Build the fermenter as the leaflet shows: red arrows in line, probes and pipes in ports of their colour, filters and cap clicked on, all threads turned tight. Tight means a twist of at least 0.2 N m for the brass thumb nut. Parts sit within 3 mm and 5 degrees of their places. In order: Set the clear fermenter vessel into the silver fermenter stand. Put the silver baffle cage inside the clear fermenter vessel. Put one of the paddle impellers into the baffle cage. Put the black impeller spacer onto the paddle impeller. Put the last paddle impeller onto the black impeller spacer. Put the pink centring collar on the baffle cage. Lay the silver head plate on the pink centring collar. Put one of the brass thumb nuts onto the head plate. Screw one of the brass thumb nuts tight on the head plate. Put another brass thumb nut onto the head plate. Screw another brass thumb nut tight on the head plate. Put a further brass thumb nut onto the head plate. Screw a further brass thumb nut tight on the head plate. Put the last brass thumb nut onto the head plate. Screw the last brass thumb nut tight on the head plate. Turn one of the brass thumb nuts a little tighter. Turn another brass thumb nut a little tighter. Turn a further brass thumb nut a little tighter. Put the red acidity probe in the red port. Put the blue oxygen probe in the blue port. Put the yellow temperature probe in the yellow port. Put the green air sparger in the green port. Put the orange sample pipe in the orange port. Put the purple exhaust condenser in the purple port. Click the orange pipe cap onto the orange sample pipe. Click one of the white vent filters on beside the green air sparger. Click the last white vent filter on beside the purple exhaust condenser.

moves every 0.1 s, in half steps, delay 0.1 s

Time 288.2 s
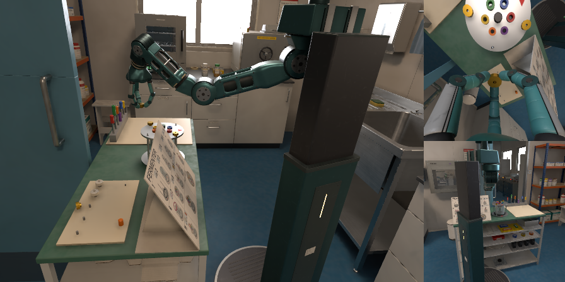C525 R432583513500600500554500416020t500482652i516510652m484509652e496563496

Rt499509496i488497495m514490492
Rt499509496i488497495m514490492
Rt499509496i488497495m514490492
Rt499509496i488497495m514490492
Rt499509496i488497495m514490492
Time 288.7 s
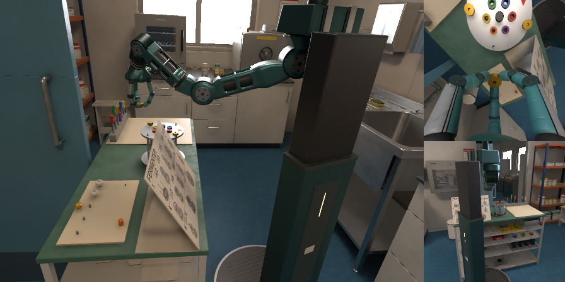C525 R432583512500600500554500416020t500482652i517510652m484509652e496563496

Rt499509496i488497495m514490492
Rt499509496i488497495m514490492
Rt499509496i488497495m514490492
Rt499509496i488497495m514490492
Rt499509496i488497495m514490492
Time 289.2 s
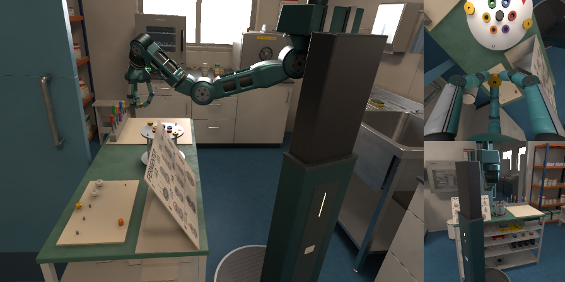C525 R432583512500600500554500416020t500482652i517510652m484509652e496563496

R500502502t499509496i488497495m514490492
R504514508500502500500t499509496i488497495m514490492
R507534516500504500500t499509496i488497495m514490492
R511560524500506500500t499509496i488497495m514490492
R513580530500508500500t499509496i488497495m514490492
R515588535500508500500t499509496i488497495m514490492
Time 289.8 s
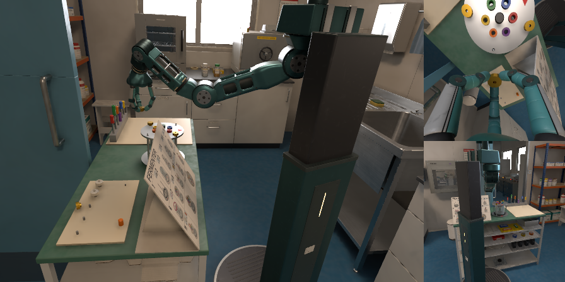C525 R433592515500600500552500414020t500482652i517510652m484509652e499570498

R513586532500506500500t499509496i488497495m514490492
R509570520500504500500t499509496i488497495m514490492
R508550510t499509496i488497495m514490492
R504524504502502502500t499509496i488497495m514490492
Rt499509496i488497495m514490492
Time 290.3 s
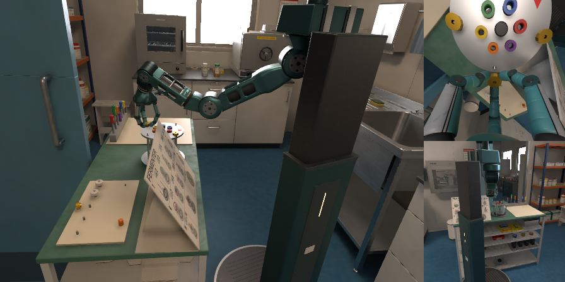C525 R435609521501600499548499412020t500482652i517510652m484509652e504578500

Rt499509496i488497495m514490492
Rt499509496i488497495m514490492
R500504500t499509496i488497495m514490492
R500518498t499509496i488497495m514490492
R500530498498500498500t499509496i488497495m514490492
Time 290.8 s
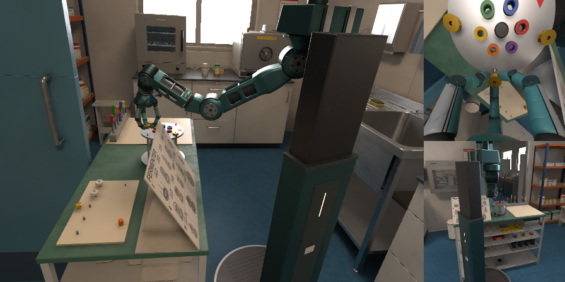C525 R436611521500600500547500412020t500482652i517510652m484509652e505579500

R502530498t499509496i488497495m514490492
R500524500t499509496i488498495m514490492
R500520500t499509496i488498495m514490492
R500516500t499509496i488498496m514490492
Rt499509496i488498496m515490492
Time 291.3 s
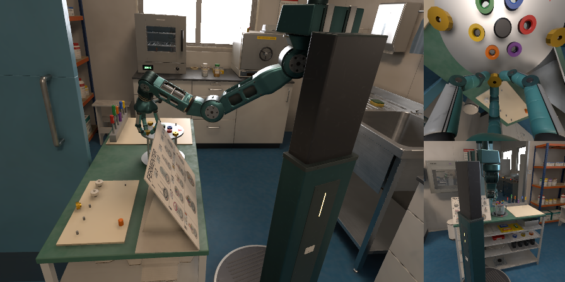C525 R436618521501600500548499412021t500482652i517510652m484509652e506581500

R500504500t499509496i488497495m515490491
Rt499509496i488497495m514490492
Rt499509496i488497495m513491493
Rt499507497i491498496m509493495
Rt500502499i497499499m503498499
Rt500499500i501500500m499500500
Rt500499500i501501500
Rt500498500i502501500m499501500
Rt500498500i502501500m498501500
Rt500494500i505503500m495503500
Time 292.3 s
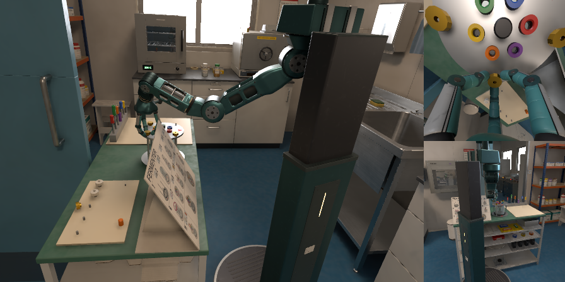C525 R436618521500600500548499412025t500480652i519511652m482510652e506581500

hold
Ri502501500
hold
R500498500
R500490500
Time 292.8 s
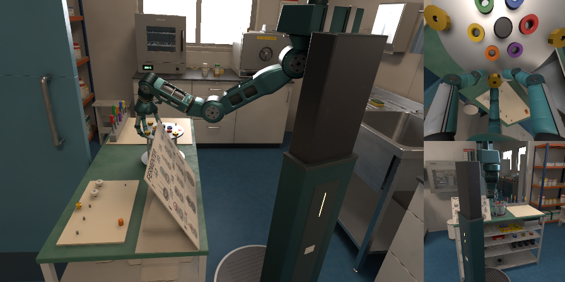C525 R436618521501600499547499412035t500474652i522513652m477513652e506581500

R500482498
R500482494496500498500
R498486488492498496500
R499490486490498496500
R499490486488500496500
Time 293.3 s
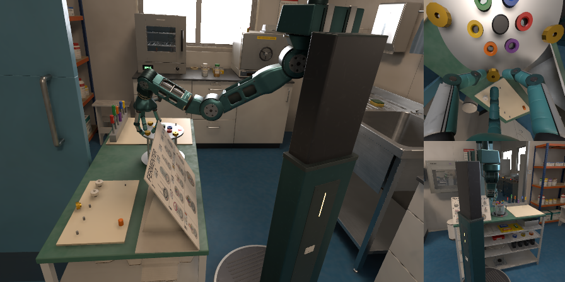C525 R435615519503600495548495413035t500474652i522513652m477513652e504579500

R498492488490500494500
R498492490492500496500
R500496494494500498500
hold
hold
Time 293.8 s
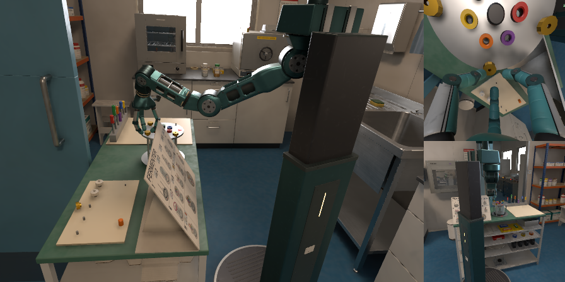C525 R435613517506599489548488413035t500474652i522513652m477513652e503576501

hold
R500504500
R502508502
R508508508
R516506513
R524504513t500499501
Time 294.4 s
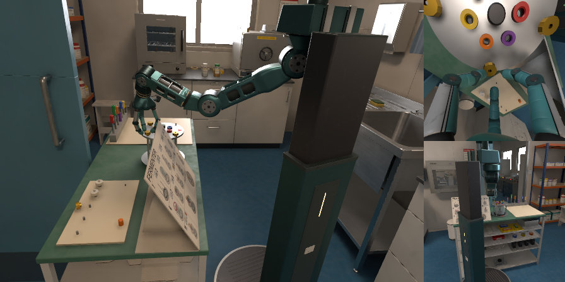C525 R436614517505599489548488413035t500474652i522513652m477513652e503577502

R528506509500500498500
R528506501
R526506493
R523508485
R517508479
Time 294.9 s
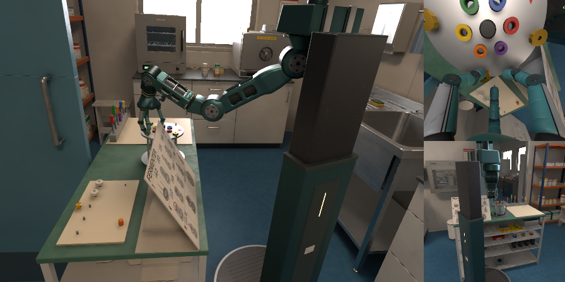C525 R441613518505599490548489413037t500472653i522513652m477513652e507582501

R509508472
R501506468t500503499
R489506470t500504499
R479504471
R473504481
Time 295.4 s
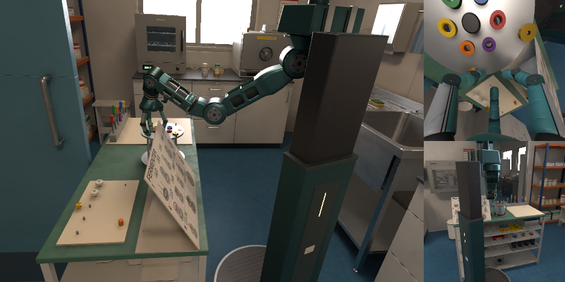C525 R443614514505599490547488413035t500474652i522513652m477513652e507583499

R474502493
R480500503t500499500
R482498509t500497501
R483500515t500496501
R485502521t500495501
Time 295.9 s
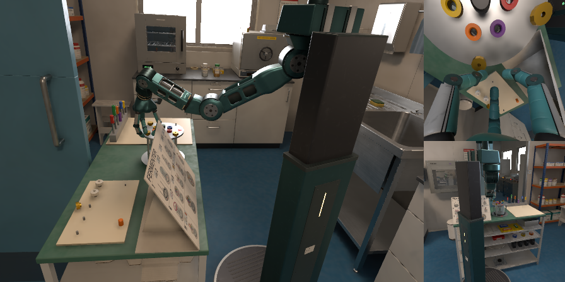C525 R437614512506599489548488413033t500477651i522513652m477513652e503577499

R493502526t500494502
R501502530t500493502
R511502528t500493502
R521502525t500494502
R525502517
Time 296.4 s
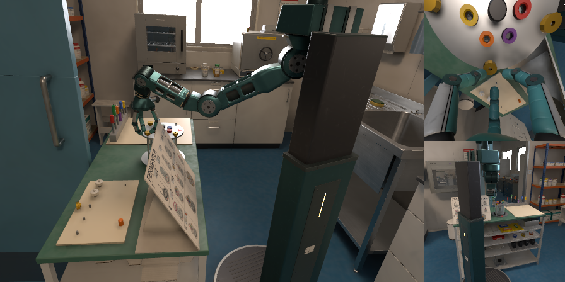C525 R435614517505599489548488413036t500473652i522513652m477513652e503576501

R528504509
R526504499
R522502491t500502500
R519502483t500503499
R513500478t500505499
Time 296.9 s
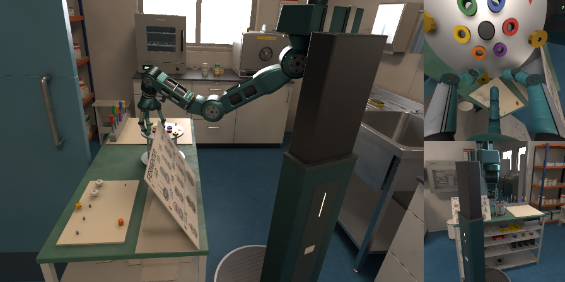C525 R441615519505599489548488413039t500468654i522513652m477513652e507582502

R507500474t500506498
R499502470t500508498
R489502470t500508498
R477502469
R469500477t500504499
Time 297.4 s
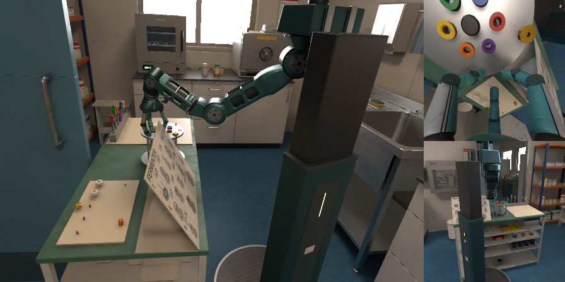C525 R444615514506599489547488412036t500473653i522513652m477513652e508583499

R472502491t500499500
R478500505t500498500
R482498511t500497501
R483496517
R485500521t500495502
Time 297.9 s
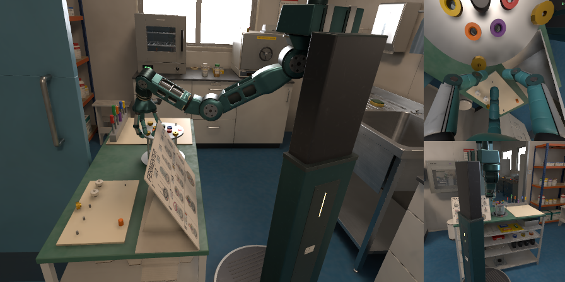C525 R437615511506599489548487413033t500477651i522513652m477513652e504578498

R491502526t500494502
R499504528t500492502
R505504524t500491503
Rt500492503
Rt500494502
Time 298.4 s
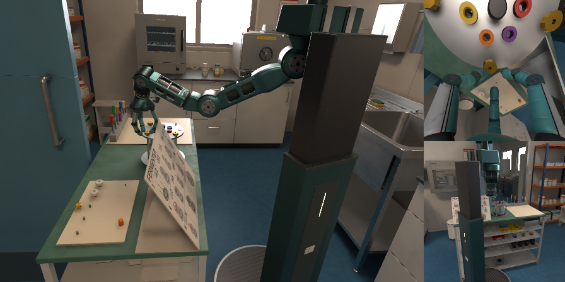C525 R435614516505599489548488413036t500474652i522513652m477513652e503576501

hold
Rt500497501
R504504502
R510504508t500499500
R515502515t500501500
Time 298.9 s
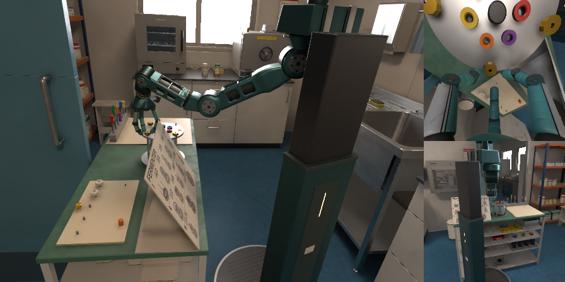C525 R435614517505599489548488413038t500470653i522513652m477513652e503576501

R523504515
R528504509t500502500
R528502499
R524502491t500504499
R519502483
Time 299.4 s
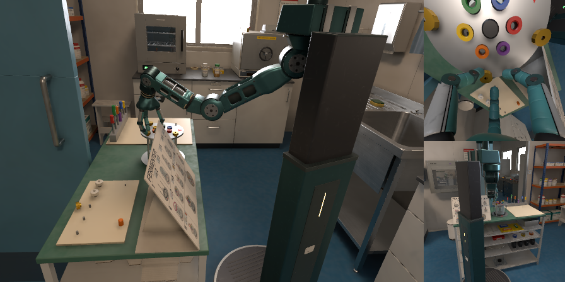C525 R440614519505599489548488413038t500469654i522513652m477513652e507582502

R515502477t500506498
R507502472t500506498
R499502470t500506498
R487502472t500505499
R479502475
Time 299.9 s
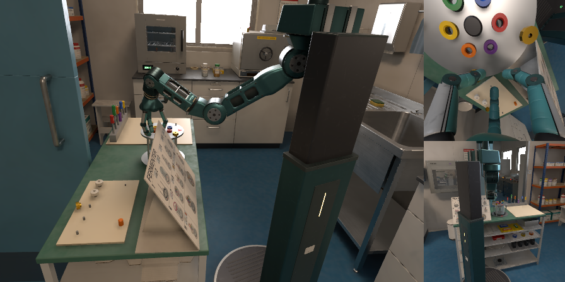C525 R443615514506599489547488413034t500475652i522513652m477513652e507583499

R477502485t500499500
R478498495t500497501
R480498503
R480500509t500497501
R481500515t500496501
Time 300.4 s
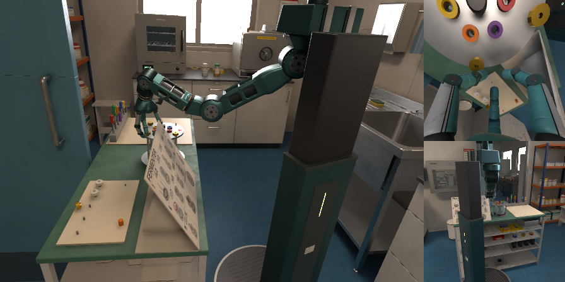C525 R438615511506599489548488413034t500476652i522513652m477513652e505579498

R483502521
R491502526t500493502
R501502530t500492503
R513502529t500491503
R521502525
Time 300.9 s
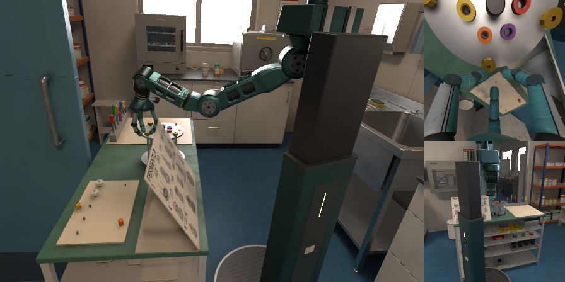C525 R435614516505599489548488413035t500474652i522513652m477513652e503576501

R525504515
R526504509
R524502499t500501500
R524502491t500503499
R519500483t500504499
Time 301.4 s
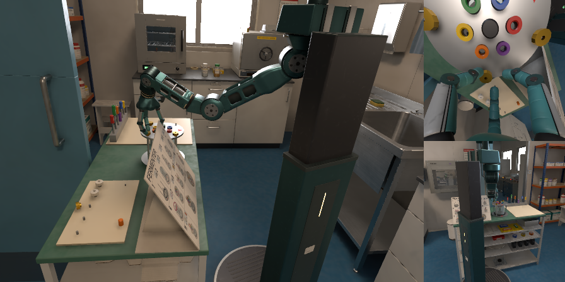C525 R440615519505599489548488413039t500468654i522513652m477513652e507582502

R515500479t500505499
R505500474t500507498
R497502470t500508498
R487502472t500507498
R477502469t500507498
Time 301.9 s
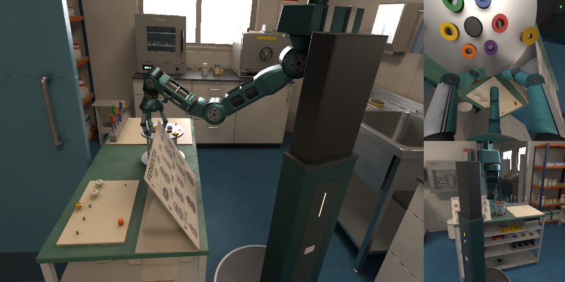C525 R444615515506599490546488412037t500471653i522513652m477513652e508583499

R467500475t500504499
R470500489t500500501
R478500503t500498501
R481498513t500497501
R485498517
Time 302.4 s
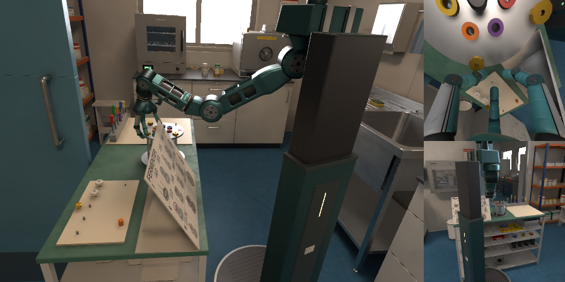C525 R437615511506599489548487413033t500477652i522513652m477513652e504578498

R485498523t500495501
R493502526t500494501
R499502528t500492502
R505502522t500492502
Rt500493502
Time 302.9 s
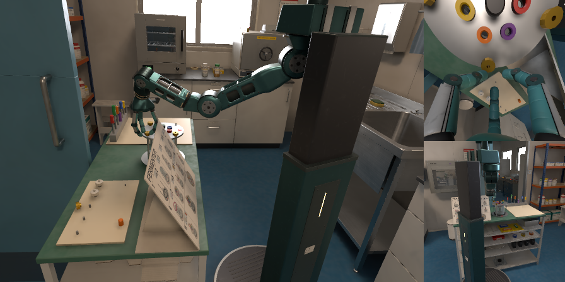C525 R434615515505599489548488413034t500476651i522513652m477513652e503576500

hold
R504502502
Rt500498501
R502504504
R508502510t500499501
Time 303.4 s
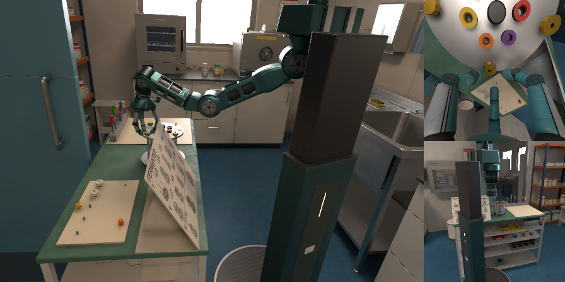C525 R435615517505599489548488413037t500471652i522513652m477513652e503576501

R515502515t500499501
R523504515t500499501
R526504507t500500501
R526502499t500502500
R524502491
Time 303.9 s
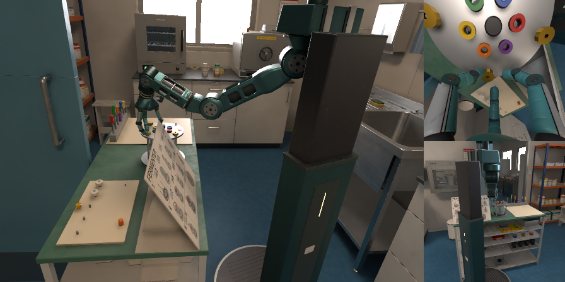C525 R439615519505599489548488413038t500469654i522513652m477513652e506581502

R521502483t500505499
R515502477t500506498
R507502472
R497502470t500506498
R487502472t500505499
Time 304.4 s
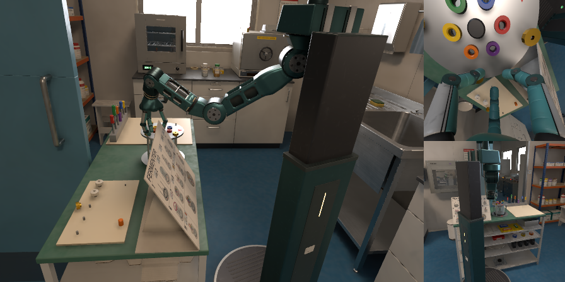C525 R444615516506599490547488413036t500473653i522513652m477513652e508584500

R479500473
R477502485t500499500
R476500495t500498500
R478498503t500497500
R480498509t500496501
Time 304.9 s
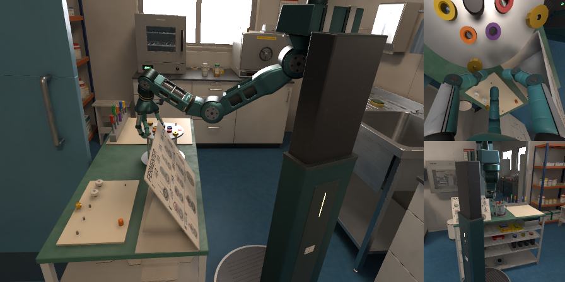C525 R439615511506599489548488413033t500477651i522513652m477513652e505579498

R481500515t500496501
R485502519t500495502
R493502526t500493503
R501502530t500492503
R511504530t500492503
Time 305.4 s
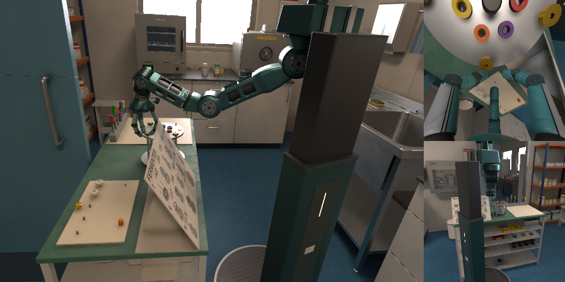C525 R435615514505599489548488413033t500477651i522513652m477513652e503576500

R521502525
R525502515
R528504507
R524502499
R524502491t500502499
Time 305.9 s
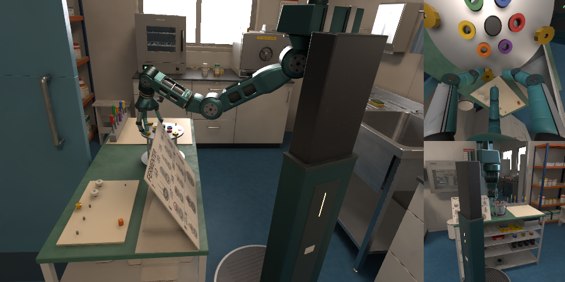C525 R439615519505599489548488413039t500468654i522513652m477513652e506581502

R519502485t500504499
R515502479t500505498
R505500474t500507498
R499500470t500508498
R487500472t500507498
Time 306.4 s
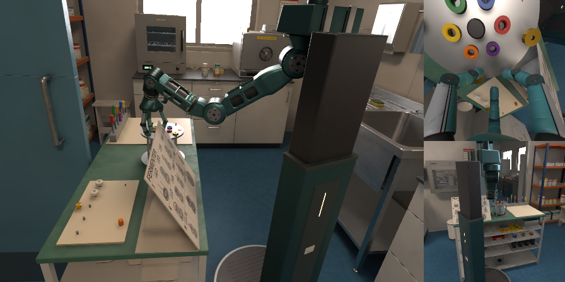C525 R443615516506599490547488413038t500469653i522513652m477513652e508584500

R477502469t500507498
R469500477t500504499
R472500491t500499500
R478498505t500497501
R482498511
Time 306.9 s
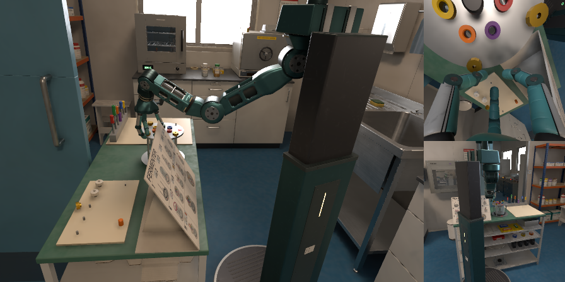C525 R438615511506599489548488413034t500476651i522513652m477513652e505579498

R483498517
R485500521t500496501
R491502526t500494502
R499504528t500493503
R511504530t500491503
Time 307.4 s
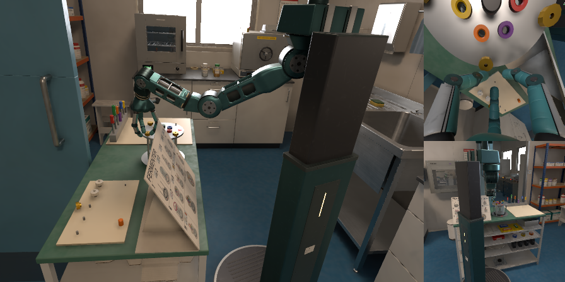C525 R434615514505599489548488413032t500479650i522513652m477513652e503576500

R523504527t500492503
R527502519t500495502
R528504509
R526504499
R522504491t500501499
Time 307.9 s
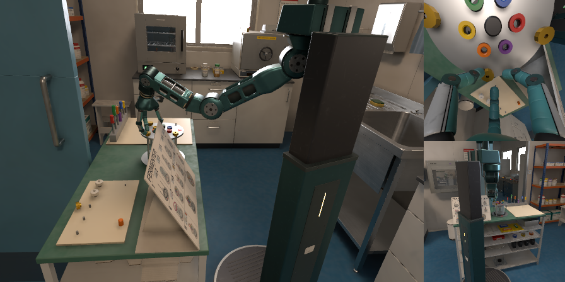C525 R439615519505599489548488413039t500469654i522513652m477513652e506581502

R519502485t500503499
R515500481t500505498
R509500482t500506498
R502500488t500507498
Rt500507498
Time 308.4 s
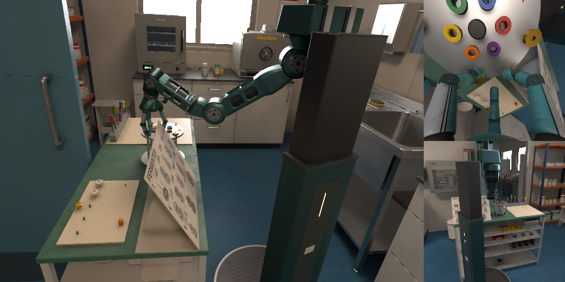C525 R443615517506599489547488413038t500469653i522513652m477513652e508584501

Rt500506498
Rt500505499
hold
hold
R498478498t500501500
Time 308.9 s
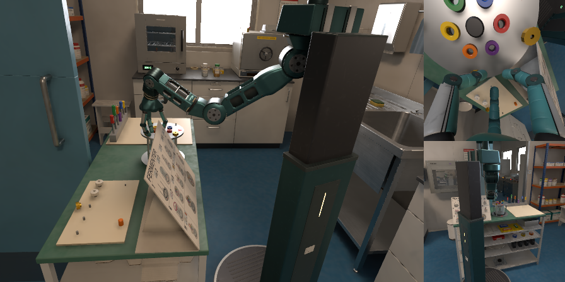C525 R443615516506599489547488413034t500476652i522513652m477513652e508584500

R494452498500500500500
R484424501504508502500t500498500
R474408503510516502500t500497501
R464398505512522504500
R462400505512524504500
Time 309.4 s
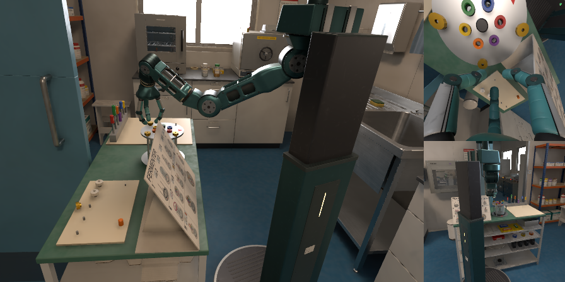C525 R438596516503600494539493408035t500474652i522513652m477513652e500572499

R468420505512522504500
R476444503510516504500
R486470501506510502500
hold
R500500502500500500500
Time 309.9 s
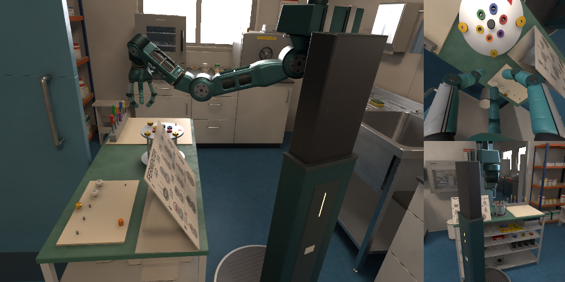C525 R433584517500600500527500404035t500474653i522513652m477513652e495559497

hold
hold
B498500498
B494500493
B489500487
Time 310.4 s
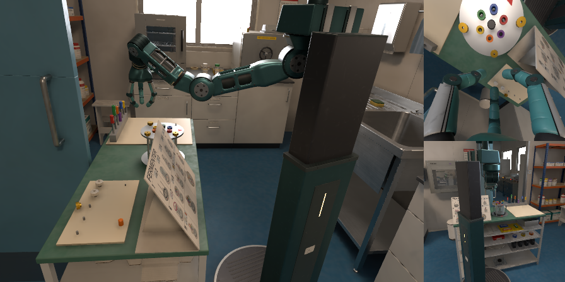C525 R433584518500600500527500404035t500474653i522513652m477513652e495560497

B485500481
B480500476
R502498500 B476501471
B471501465
B467501461
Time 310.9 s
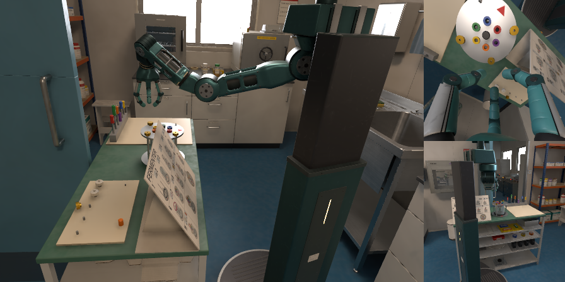C525 R441584521500600500520500402035t500474653i522513652m477513652e500560496

B463501457
B459502451
R502498498 B455502446
B452503442
R502500500 B448503439
